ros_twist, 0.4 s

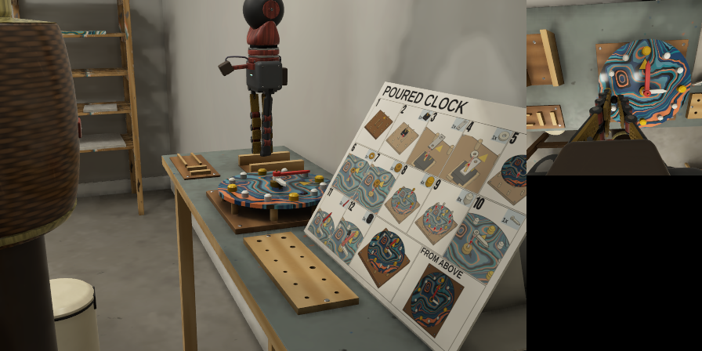R 573 56 113, 0 1 -100, -1 -100 -1, 13. Base. Camera 200 -1029 369, 31 91 -27, 95 -32 -1

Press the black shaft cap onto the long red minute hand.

twist: {linear: {x: 0.005, y: -0.155, z: 0.016}, angular: {x: 0.00, y: 0.00, z: 0.00}}
gripper: {position: 0.000}
cmd_vel: {linear: {x: 0.000, y: 0.000}, angular: {z: 0.000}}
